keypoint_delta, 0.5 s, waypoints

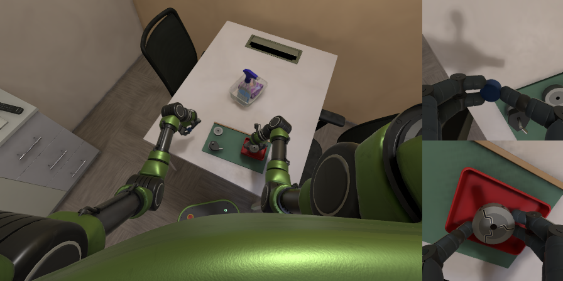R 235 940 374, 2 100 0, 99 -2 15, 47, tips 0 -32 145, 12 32 147, -12 32 147. L -115 885 452, -6 100 -4, 81 7 59, 14, tips 0 16 128, 12 -16 131, -12 -15 131. Base. Camera 1743, 0 91 40, 100 0 0

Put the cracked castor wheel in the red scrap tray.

R503522500510500502492500498t500502500i500497500m500497499 L500500500488499492511501509t500495498i500507496m500504498 B500500500
